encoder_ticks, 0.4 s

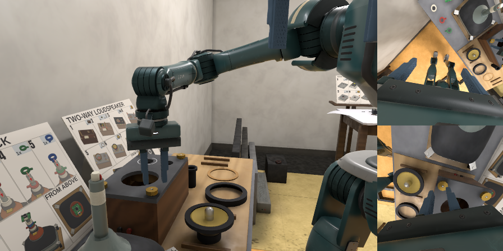R joints 69 42 -79 91 -105 87 146, 494 -211 171, 0 1 -100, 99 -15 0, 29. L joints 111 34 -84 104 -68 103 -107, 402 114 444, 0 0 -100, 0 -100 0, 110. Torso joints 487. Base. Camera 630 328 417, -36 -90 -23, -93 38 -1
2836,2527,1149,3085,853,3036,3713,29,3310,2437,1094,3232,1269,3215,834,110,487,0,0,2048

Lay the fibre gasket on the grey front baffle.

2790,2718,1159,3299,856,3022,3735,28,3310,2437,1094,3232,1269,3215,834,110,487,0,0,2048
